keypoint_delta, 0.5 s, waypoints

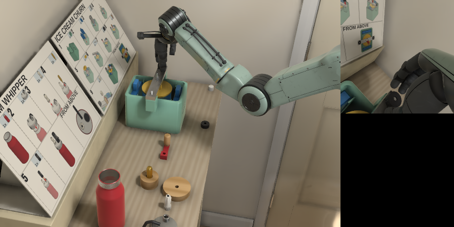R 5 876 1446, 0 100 4, -6 -4 100, 37, tips 19 28 149, 31 84 150, 8 84 150, -13 49 79. Camera 1068, 2 60 80, 100 -4 0

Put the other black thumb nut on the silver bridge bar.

R511472493500500494499501503t501498500i500502500m500503500r500500500
